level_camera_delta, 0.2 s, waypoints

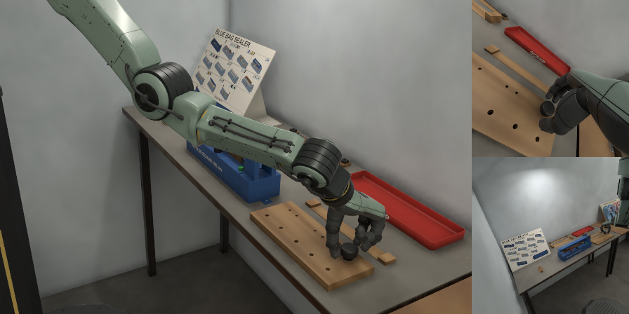R 245 621 873, 0 100 0, 87 0 49, 50, tips 19 22 149, 31 91 150, 8 91 150, -14 48 80. Base. Camera 671, 1 43 90, 100 -2 0

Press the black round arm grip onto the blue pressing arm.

R500505500500500500489t500508500i500493500m500493500r500500499 B500500500
